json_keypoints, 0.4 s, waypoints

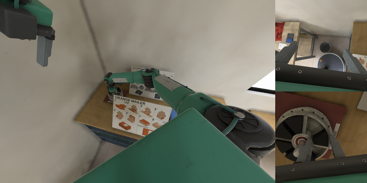R 736 -129 95, 0 -1 -100, -93 36 -1, 41. L 379 100 699, 10 59 -81, 64 -66 -40, 110. Base. Head -30 49. Camera 124 -39 794, 57 -33 -75, -50 -87 0
{"right": {"points": [735.7, -127.6, 214.9, 764.9, -139.9, 95.1, 707.7, -117.6, 94.6]}, "left": {"points": [367.2, 29.8, 795.1, 420.5, 57.4, 672.6, 337.2, 142.6, 724.5]}, "base": [0.0, 0.0, 0.000], "head": [-0.520, 0.851]}

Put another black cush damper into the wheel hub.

{"right": {"points": [728.7, -134.0, 259.2, 758.0, -146.3, 139.5, 700.8, -124.1, 138.9]}, "left": {"points": [367.4, 30.0, 795.0, 420.7, 57.7, 672.5, 337.4, 142.9, 724.4]}, "head": [-0.518, 0.851]}
